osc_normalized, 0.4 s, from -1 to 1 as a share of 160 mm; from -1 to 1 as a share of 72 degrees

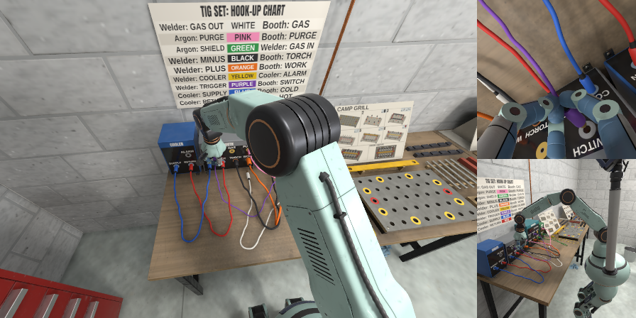R 568 225 137, 15 -2 -99, 90 41 13, 0, tips 0 -4 147, 10 6 147, -6 3 149. Base. Head -8 46. Camera 52 199 685, 69 -10 -72, -14 -99 0

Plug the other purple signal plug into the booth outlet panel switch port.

[0.052, 0.000, 0.004, 0.000, -0.002, -0.001, 0.42, 0.000, 0.000, 0.000, 0.000, 0.000, 0.000, 0.000, 0.000, 0.000, 0.000, 0.000, 0.000, 0.000, 0.000]
